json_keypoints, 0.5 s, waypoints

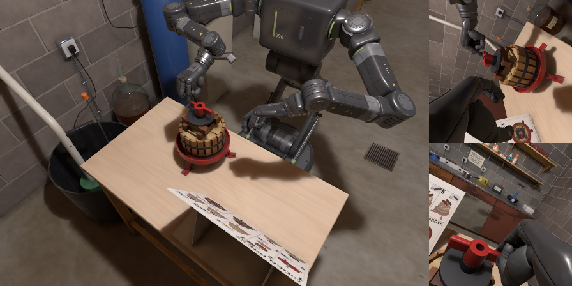R 568 -118 271, 45 13 -88, 89 -11 44, 0, tips 21 44 80, 16 53 126, 6 44 75, -10 40 66, -22 39 60. L 540 144 252, 49 -8 -87, -6 99 -12, 51, tips 15 -14 124, 24 -80 125, 6 -80 125, -10 -40 66, -22 -39 60. Base. Camera 1081 420 949, -48 -41 -78, -61 79 -3
{"right": {"points": [514.3, -133.4, 376.9, 559.3, -116.7, 266.5, 577.1, -119.0, 275.2], "thumb": [21.4, 44.4, 80.0], "index": [16.2, 53.5, 126.1], "middle": [6.1, 43.8, 74.8], "ring": [-10.1, 40.2, 66.4], "little": [-22.1, 38.6, 59.6]}, "left": {"points": [481.1, 152.9, 356.1, 538.2, 179.0, 247.8, 542.5, 108.7, 256.4], "thumb": [14.7, -13.9, 124.1], "index": [23.7, -80.0, 125.4], "middle": [6.4, -79.8, 125.1], "ring": [-9.8, -39.9, 66.0], "little": [-21.5, -38.7, 59.6]}, "base": [0.0, 0.0, 0.000]}

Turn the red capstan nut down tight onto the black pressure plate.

{"right": {"points": [514.6, -133.0, 376.7, 559.4, -116.3, 266.2, 577.3, -118.6, 274.9], "thumb": [21.4, 44.4, 79.9], "index": [18.2, 42.0, 122.2], "middle": [6.2, 44.1, 75.1], "ring": [-10.0, 40.1, 67.2], "little": [-21.7, 39.0, 60.2]}, "left": {"points": [480.7, 152.4, 356.3, 537.9, 178.6, 248.1, 542.1, 108.3, 256.6], "thumb": [14.6, -13.4, 123.8], "index": [23.8, -79.8, 125.6], "ring": [-9.9, -39.9, 65.8], "little": [-21.3, -38.7, 59.6]}, "base": [-0.1, 0.0, 0.000]}
